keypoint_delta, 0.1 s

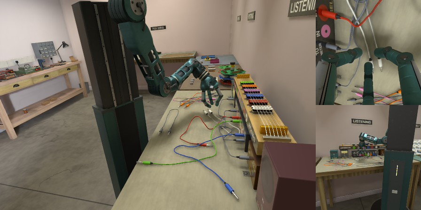R 266 411 946, 19 98 -4, -81 18 55, 27, tips 0 -22 152, 19 11 152, -19 11 152. Base. Camera 505, -4 38 92, 100 10 0

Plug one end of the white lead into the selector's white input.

R496500527497504523474501496t500500500i500500500m500500500 B500500500
